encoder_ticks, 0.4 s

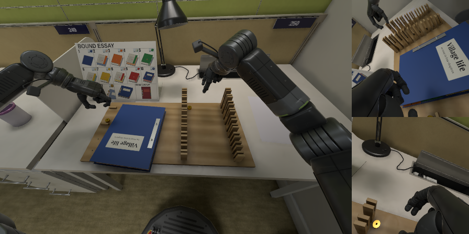R joints 85 12 -55 80 46 -88 57, 633 10 162, -5 24 -97, 100 1 -5, 36, tips 15 20 125, 24 72 126, 6 72 125, -10 40 66, -21 39 59. L joints 86 80 -69 86 120 -80 -64, 466 432 120, 0 0 -100, -37 93 0, 17, tips 17 -25 106, 17 -70 108, 6 -43 74, -10 -40 66, -22 -40 59. Torso joints 173. Base. Head 13 40. Camera 165 22 499, 62 17 -76, 22 -98 -4
3018,2184,1425,2959,2570,1050,2700,36,15,20,125,24,72,126,6,72,125,-10,40,66,-21,39,59,3024,2954,1268,3025,3410,1142,1324,17,17,-25,106,17,-70,108,6,-43,74,-10,-40,66,-22,-40,59,173,0,0,2048,2193,2500

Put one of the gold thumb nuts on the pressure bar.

2938,2165,1393,2937,2503,1137,2718,30,15,23,124,24,70,125,6,69,125,-10,40,66,-21,39,60,3024,2954,1268,3025,3411,1142,1324,17,17,-25,106,17,-69,108,6,-43,74,-10,-40,66,-21,-39,58,173,0,0,2048,2194,2501
